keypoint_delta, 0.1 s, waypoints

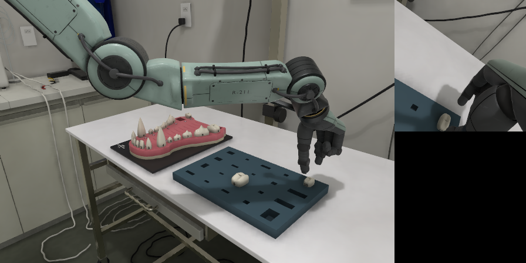R 278 361 663, -1 100 1, 77 0 64, 25, tips 19 25 148, 20 87 150, 8 52 90, -13 48 80. Camera 1209, -1 38 93, 100 3 0

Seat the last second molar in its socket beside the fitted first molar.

R500505501504500502497500496t500500500i500499500m500500500r500500499
